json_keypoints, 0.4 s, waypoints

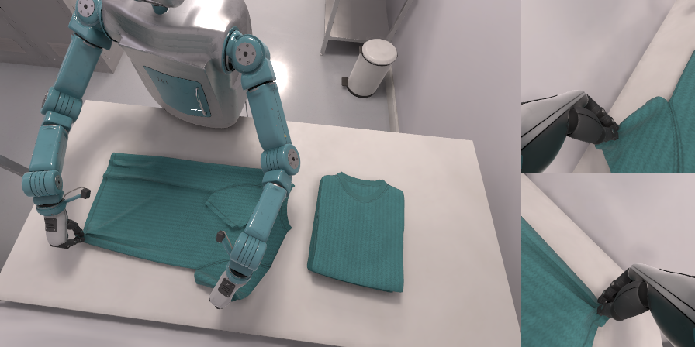R 682 -123 38, 3 0 -100, 97 23 3, 0, tips 14 37 125, 22 50 126, 5 49 127. L 663 376 68, 4 -1 -100, -98 19 -4, 0, tips 14 -40 125, 22 -50 126, 4 -50 125. Base. Camera 610 454 860, -38 -12 -92, -34 94 1
{"right": {"points": [678.1, -123.6, 158.2, 672.1, -125.4, 37.9, 691.5, -120.7, 38.5], "thumb": [13.9, 37.4, 125.3], "index": [22.0, 50.3, 125.6], "middle": [4.7, 49.1, 126.5]}, "left": {"points": [658.6, 377.2, 188.4, 653.2, 378.3, 68.1, 672.8, 374.5, 68.8], "thumb": [14.1, -40.2, 125.4], "index": [21.9, -49.9, 125.6], "middle": [4.3, -49.6, 125.2]}, "base": [0.0, 0.0, 0.000]}

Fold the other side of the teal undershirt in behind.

{"right": {"points": [677.0, -124.8, 159.4, 671.4, -126.1, 39.1, 690.8, -121.4, 39.8], "thumb": [18.9, 71.6, 109.4], "index": [18.7, 30.9, 115.9], "middle": [4.9, 37.2, 119.9]}, "left": {"points": [655.9, 377.1, 191.0, 650.8, 378.0, 70.7, 670.4, 374.3, 71.5], "thumb": [18.8, -74.1, 109.0], "index": [18.7, -28.0, 113.9], "middle": [4.8, -39.7, 119.3]}, "base": [0.0, 0.1, 0.000]}
